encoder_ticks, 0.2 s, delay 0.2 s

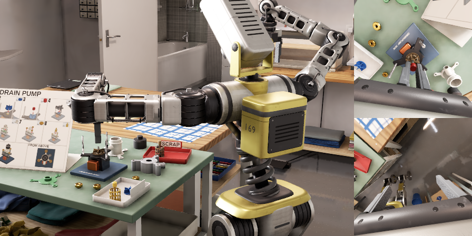R joints 145 62 -113 95 -63 115 -147, 370 -350 360, 0 0 -100, 0 -100 0, 110. L joints 89 60 -86 93 -90 93 97, 470 328 125, 0 0 -100, 90 -43 0, 15. Torso joints 445. Base. Camera -1167 1028 704, 81 -51 -27, -53 -85 0
3698,2758,766,3127,1334,3352,381,110,3062,2726,1071,3102,1021,3107,3155,15,445,0,0,2048

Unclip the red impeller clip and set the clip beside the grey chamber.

3698,2758,766,3127,1335,3352,381,110,3111,2717,1099,3088,1049,3178,3153,0,444,0,0,2048
